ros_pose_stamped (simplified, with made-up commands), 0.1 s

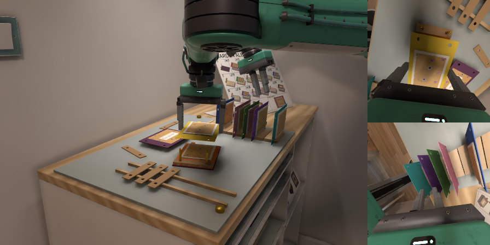R 472 16 157, -38 9 -92, 91 -15 -39, 22. L 534 289 86, 1 0 -100, 92 40 0, 104. Base. Camera 94 936 335, 59 -76 -29, -79 -61 0
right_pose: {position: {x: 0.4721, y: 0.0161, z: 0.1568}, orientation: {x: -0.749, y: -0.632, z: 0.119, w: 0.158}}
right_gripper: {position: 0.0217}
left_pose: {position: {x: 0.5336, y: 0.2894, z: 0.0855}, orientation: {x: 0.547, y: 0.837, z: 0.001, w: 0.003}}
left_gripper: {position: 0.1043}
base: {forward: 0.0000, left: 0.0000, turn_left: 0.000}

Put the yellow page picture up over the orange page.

right_pose: {position: {x: 0.4723, y: 0.0161, z: 0.1568}, orientation: {x: -0.749, y: -0.632, z: 0.119, w: 0.158}}
left_pose: {position: {x: 0.5321, y: 0.2933, z: 0.0845}, orientation: {x: 0.546, y: 0.838, z: 0.001, w: 0.001}}
left_gripper: {position: 0.0983}
base: {forward: 0.0000, left: -0.0002, turn_left: 0.000}
